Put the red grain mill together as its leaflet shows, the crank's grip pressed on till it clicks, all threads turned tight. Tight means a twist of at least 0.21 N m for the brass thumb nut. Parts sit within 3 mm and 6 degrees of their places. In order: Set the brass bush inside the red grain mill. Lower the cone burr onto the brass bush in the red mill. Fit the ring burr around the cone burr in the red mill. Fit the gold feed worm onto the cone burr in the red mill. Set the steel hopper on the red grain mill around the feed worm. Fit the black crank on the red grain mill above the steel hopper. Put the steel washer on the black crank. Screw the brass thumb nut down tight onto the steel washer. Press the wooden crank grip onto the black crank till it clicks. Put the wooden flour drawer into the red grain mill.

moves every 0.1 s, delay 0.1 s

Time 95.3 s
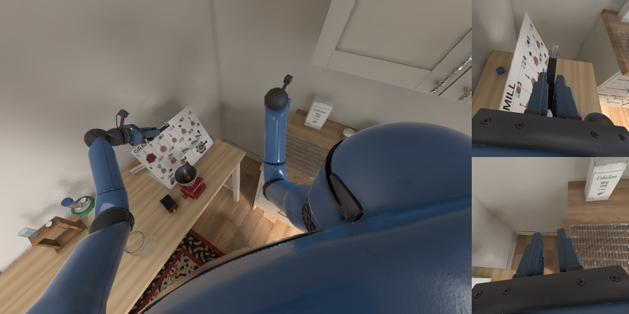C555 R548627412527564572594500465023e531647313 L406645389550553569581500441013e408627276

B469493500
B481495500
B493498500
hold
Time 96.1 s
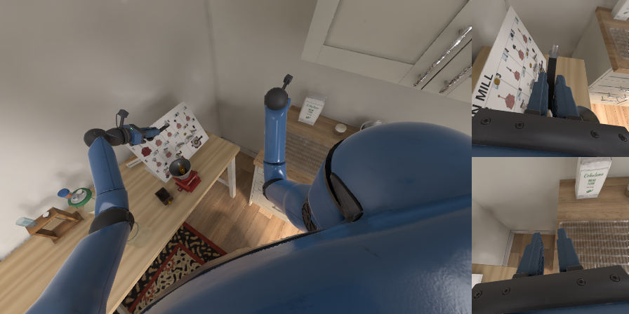C555 R548627411527564572594499465023e535647309 L407646389550553568581499441013e412626272

hold
hold
hold
hold
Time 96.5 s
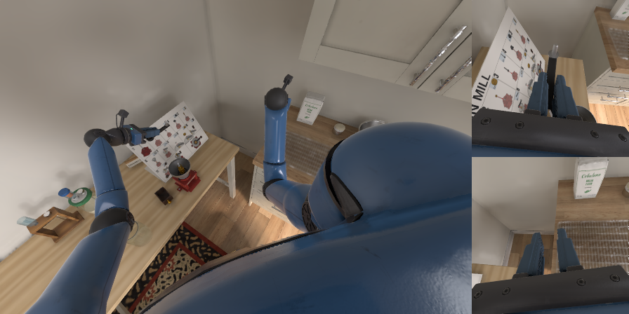C555 R548626412527564572594500465023e533647311 L406645389550553569581500441013e410627274

R499500498 L507507492
L518513484500499500500
L530520476501498500500
L538524471501498500500
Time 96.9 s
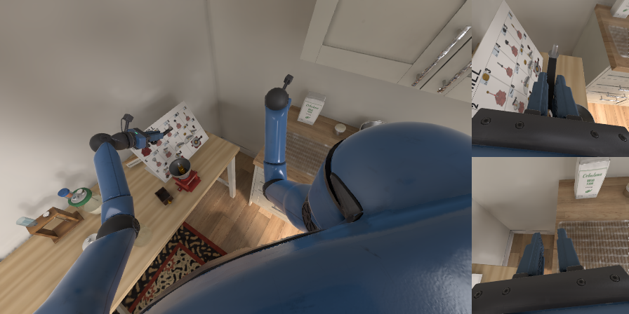C555 R549627411527564572594499465023e534647310 L412649385549554569582500442013e414631270

L542528469
L541528469501498499500
L538530470500497499500
L534530472500497499500
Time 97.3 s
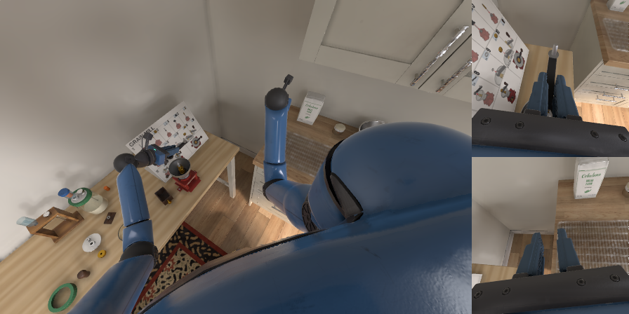C555 R549627411527564572594500465023e533647311 L429662373546553571584500445013e425647255

L525525478500498499500
L515518485500498500500
L506509492
L501504496
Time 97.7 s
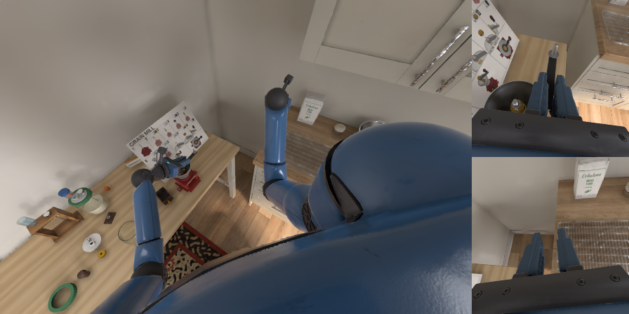C555 R548627411527564572594500465023e533647311 L439671365544553572586500448013e433654243

hold
hold
hold
hold
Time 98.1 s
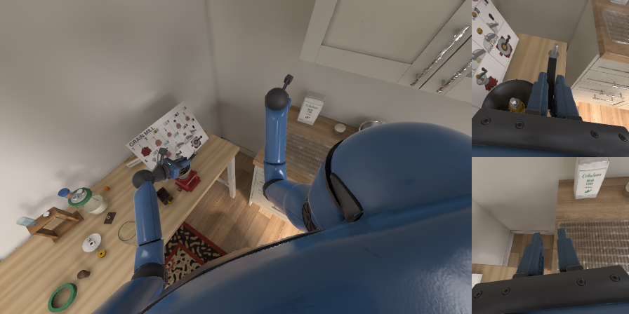C555 R549627411527564572594500465023e534647310 L440672365544553572586500448013e434654242

hold
hold
L498500498
hold
hold
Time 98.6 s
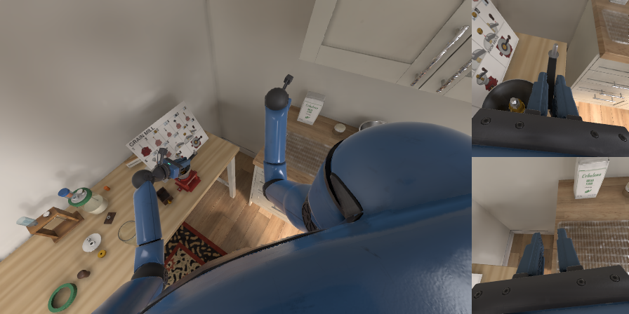C555 R549627411527564572594500465023e533647311 L439672365544553572586500448013e434654242

hold
L493500506
L487500515
L482500521
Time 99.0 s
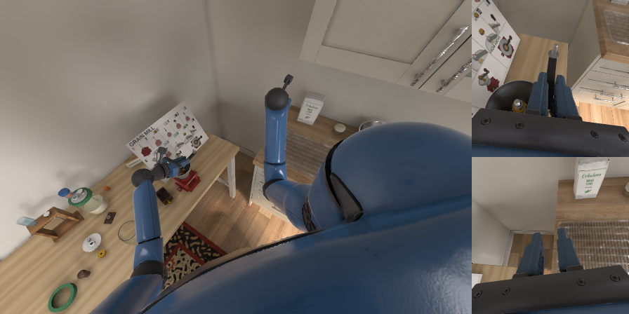C555 R548626411527564572594500465023e533647311 L437672368544553572586500448013e433653244

L482502521
L487505514
L493508505
L497510499
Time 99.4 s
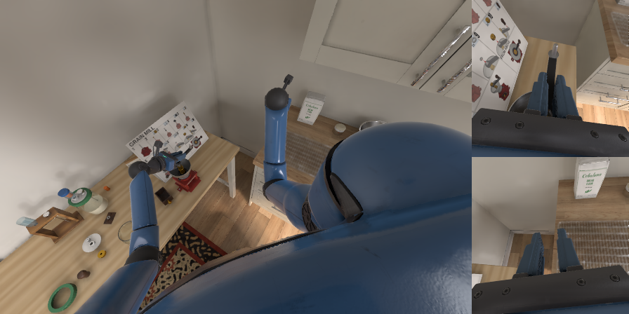C555 R549627411527564572594500465023e534647310 L432674375544553572585500448013e429649252

L499511497
L500507497
hold
hold
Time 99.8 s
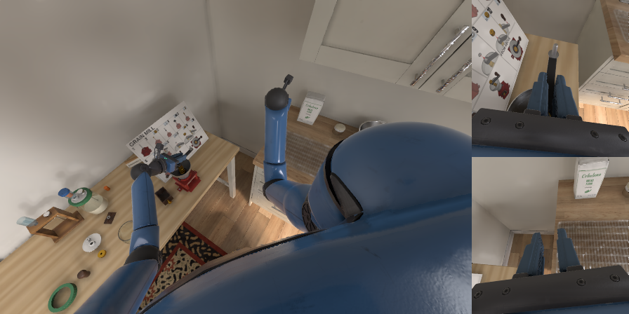C555 R549627411527564572594500465023e533647311 L431677376544553572586500448013e429649253

L499502498
L499503498
L499504498
L499505498
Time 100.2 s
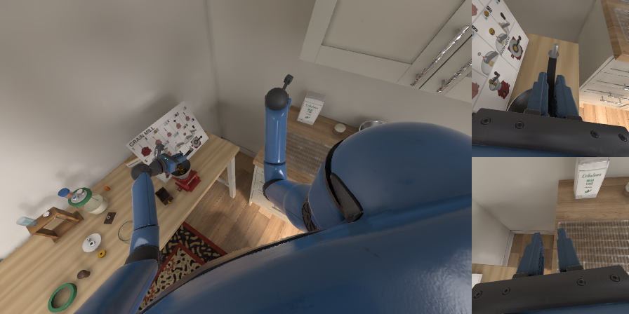C555 R549627411527564572594500465023e534647311 L431678376544553572586500448013e429649253

L499504498
hold
hold
L500503498
L500506498500500499515
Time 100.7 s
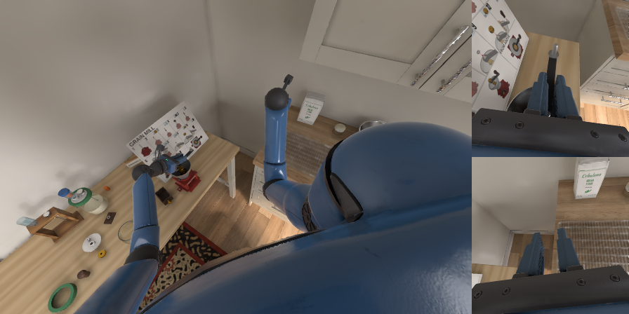C555 R549627411527564572594500465023e533647311 L431680376544553572586500448013e429649253

L499505498
L499501498501500500500
L499501497
hold
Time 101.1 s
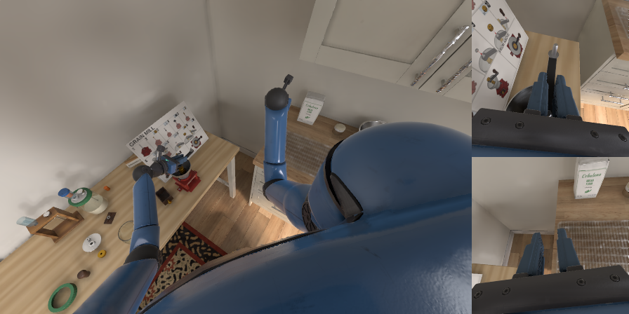C555 R549627411527564572594500465023e533647311 L431681376544553572586500448016e429648253

hold
L499499497
L494494489
L488488481
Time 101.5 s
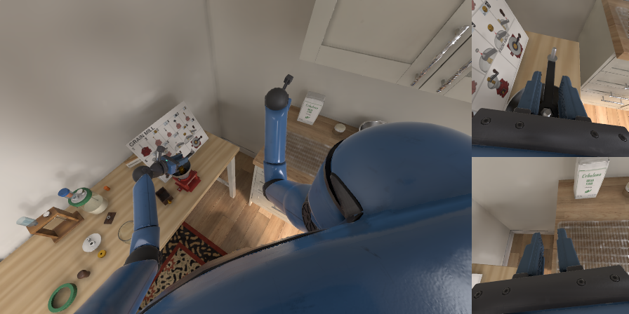C555 R549627411527564572594500465023e533647311 L431681375544553573586500448028e429649253

L481486474500499500500
L475486470501497500504
L466492468501494499500
L459499468501492499500
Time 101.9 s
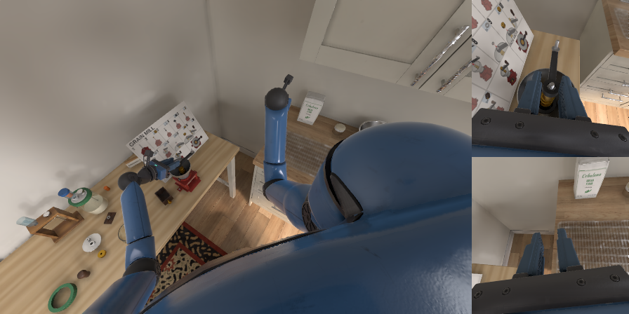C555 R549627411527564572594500465023e533647311 L422675364541552574587500451028e428652245

L454504468501490500500
L452507470501489501500
L452510471500488501500
L452512471499488500500
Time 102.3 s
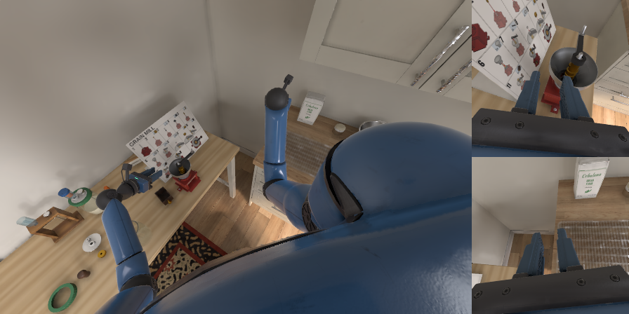C555 R549627411527564572594500465023e534647311 L402676351529552581594501465032e428656235

L452514471499488500500
L452515471499487500500
L453517472498487501500
L453519472497488501500
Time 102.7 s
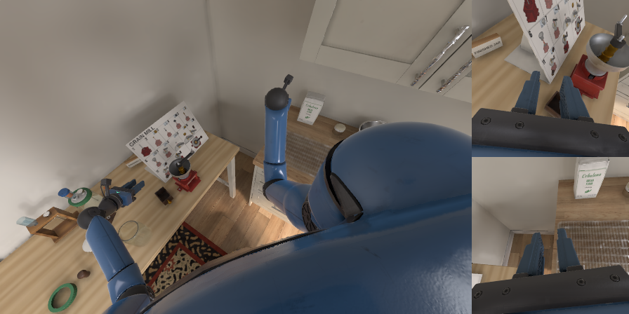C555 R549627411527564572594500465023e533647311 L381682339513553584599501484032e427657228

L454520471497488500500
L454521471497488500500
L456524471496488500500
L456525471496488501500
